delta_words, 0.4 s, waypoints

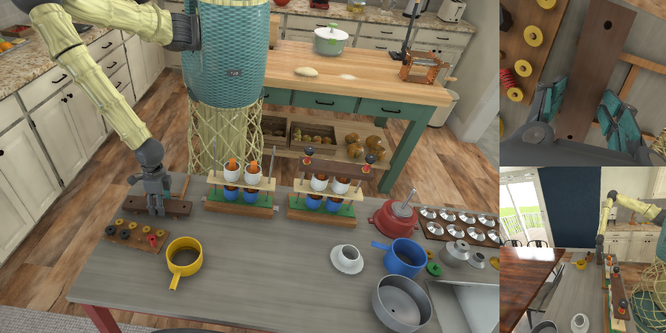R -261 797 688, 0 100 0, 6 0 100, 66. Camera 1674, 5 66 75, 100 -7 0

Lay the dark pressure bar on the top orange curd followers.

R down 3 away 1 tipaway 0
